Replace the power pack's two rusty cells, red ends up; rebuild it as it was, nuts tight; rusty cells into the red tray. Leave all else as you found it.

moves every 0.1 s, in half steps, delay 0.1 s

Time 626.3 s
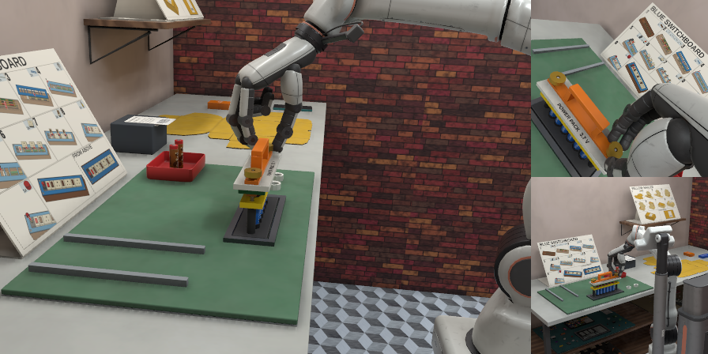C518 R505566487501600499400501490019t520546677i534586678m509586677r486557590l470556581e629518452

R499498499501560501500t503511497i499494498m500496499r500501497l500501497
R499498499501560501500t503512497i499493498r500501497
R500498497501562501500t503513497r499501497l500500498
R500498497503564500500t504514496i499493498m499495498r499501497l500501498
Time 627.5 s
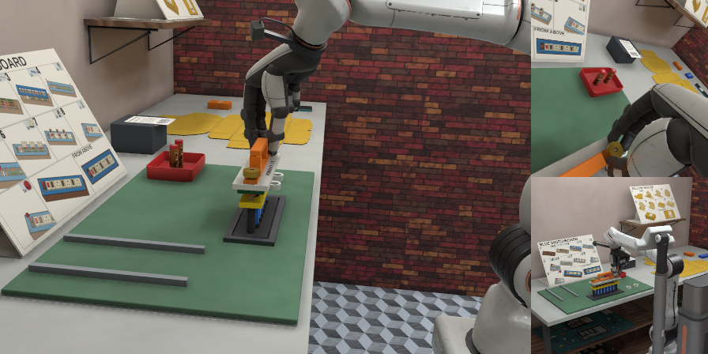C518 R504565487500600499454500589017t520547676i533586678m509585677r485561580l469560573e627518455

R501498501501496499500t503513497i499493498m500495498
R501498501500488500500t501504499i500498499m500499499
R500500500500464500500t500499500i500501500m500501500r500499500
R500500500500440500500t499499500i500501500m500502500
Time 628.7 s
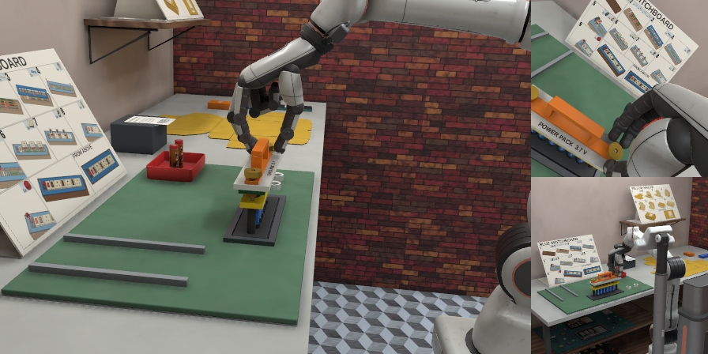C518 R504565487501600500400501509028t520541677i534592678m509590677r486559584l469557576e632518451

Rm500501501r500499504
Rr500500503
Rm500501500r500500503l501500502
Rl501500502
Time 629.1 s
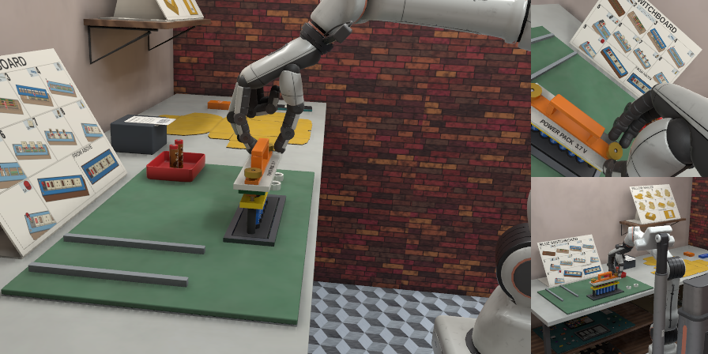C518 R505565487501600500400501509029t521541677i534592678m509591678r486558590l469557581e632518451

R500500500r500500503l501500502
Rl500500502
hold
Rl501499501
Rl501499501
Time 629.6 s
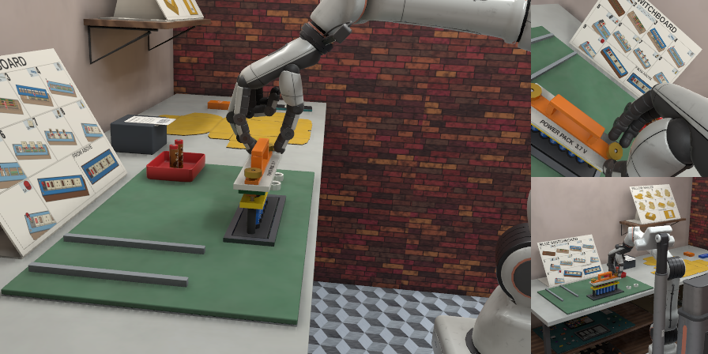C518 R504565487501600500400501509029t521541677i534592678m509592678r486558593l470556584e632518451

Rt500502500i500497500m500498500
R500500500500502500500t500505500i500494500m500495500
R503500500501504501500t500505500i500494500
R503498500501506501500t500500499m500495500
R501498501500508500500t501506498i499497499m500499499
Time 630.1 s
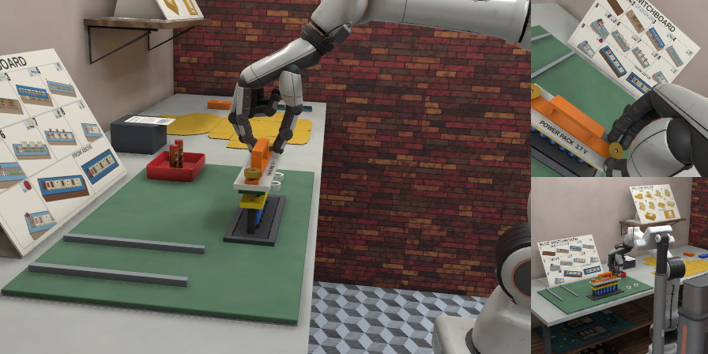C518 R505565487500600501401500512021t521544677i534587679m509587678r486558593l470555584e633518451

R500500500499526499500t502515496i499493497m500495497r500500496l500501497
R500500500500548500500t502519495i498491497m500494497l501501496
R500498500501560501500t503521494i498490497m500493497r500500496
R500498500500564500500t504523492i498488496m500492496r500500496l501501497
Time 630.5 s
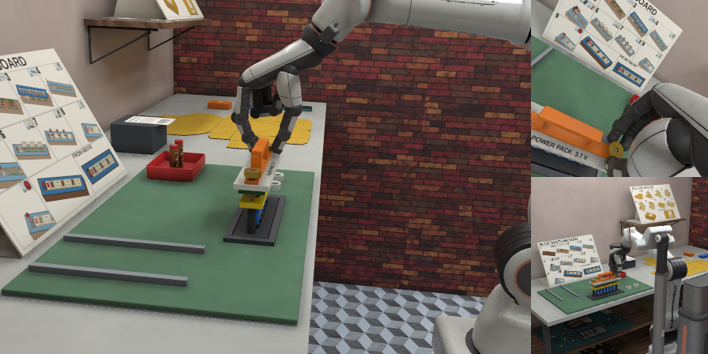C518 R505566487500600500409501542017t520547676i534586678m509585677r486557589l470556581e635519452

R500498500500564500500t504525491i498487495m499491495r500500496l501501497
R497498500501572499500t504525492i498485495m499489496r500501496l500501497
R499498501501578499500t504524492i497486495r500501496l500501497
R499498501501558499500m500490496r500501496l500501497
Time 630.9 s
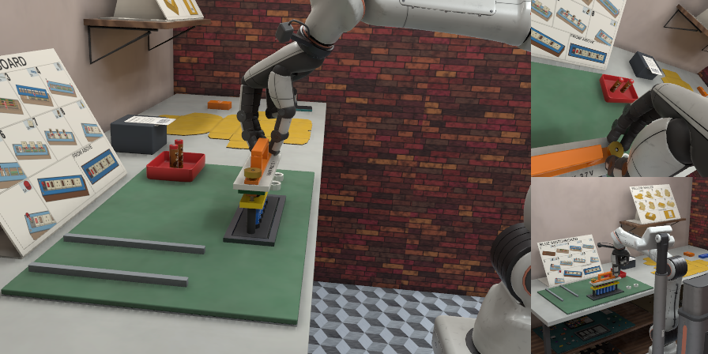C518 R505566487499600499444500583016t520547676i534585678m508585677r486558585l470558576e630518455

Rt504523493i497487496m500491496r499501496l500501497
R499498501501504499500t504521493i498488496m500492496r499501497l500501497
Rt505520494m500492497r499502498
Rt505519494i498490496m500493497r500502498
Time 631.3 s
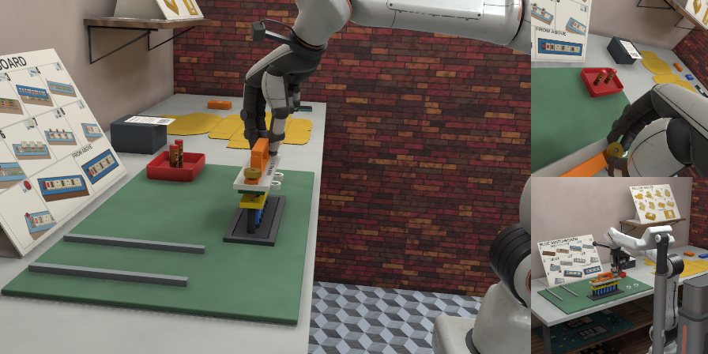C518 R504565487500600500453500588017t520547676i534585678m509585677r486560580l469559572e627518455

Rt504517495i498491497m500494497
Rt502508498i499496499m500497499r500500499
R501496501t499500500i500500501m499500500r500499501
Rt500499500i500501500m500501500l500500501
Rt500499500i500501500m500502500
Rt500499499i500502499m500502499
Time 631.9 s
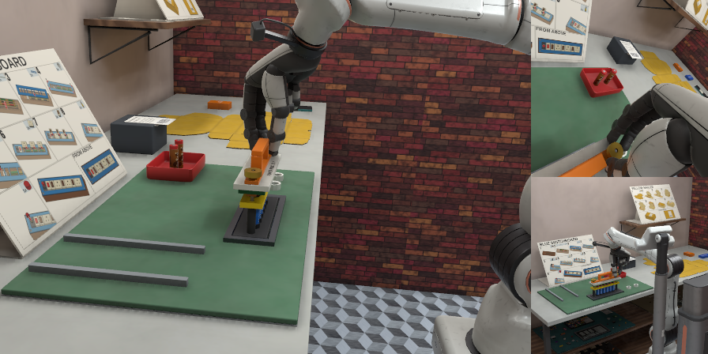C518 R504565487500600500453500588021t519544676i534587678m508587677r486559581l469559573e627518455

Rt500497500i500504500m500504500
Rt501491500i500510500m500509501r500498506l501497504
Ri499509500r500499506l500499503
Rt501495500m500506501r500499504l501498507
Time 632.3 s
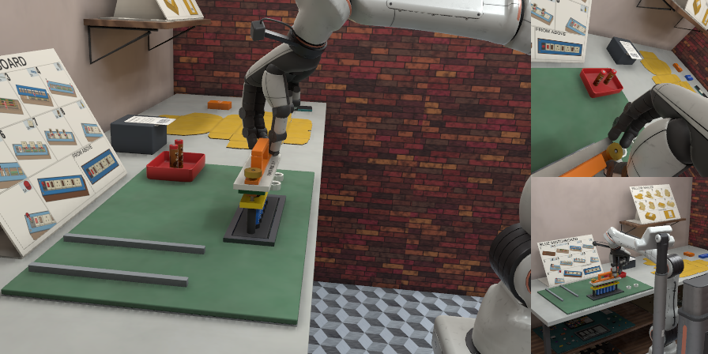C518 R504565487500600500453500588037t520537676i534595678m508595678r486558585l469557576e627518455

Rt501499500r500500503
Rr500500503l500500504
Rr500500503l500500502
R500490500r500500503l500500502
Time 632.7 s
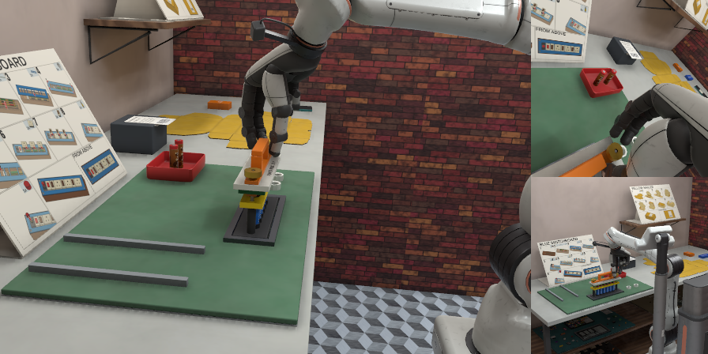C518 R504565487500600500453500588040t521535676i534597678m508597678r486558589l469557582e627518455

R500476500r500500503
R501464501r500500503l501500502
R501462501l501499501
R506460500500494500500r500499502l501499501
